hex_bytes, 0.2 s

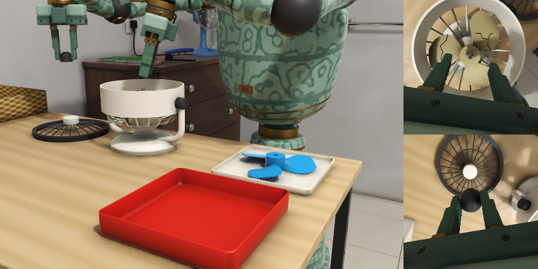R -341 80 1032, 0 100 1, 99 0 10, 28. L -124 103 908, -27 96 0, -1 0 100, 55. Base. Camera 1031, 0 27 96, 100 0 0

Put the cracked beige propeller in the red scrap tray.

800800800800800800D257E78029028008008007F1800800800
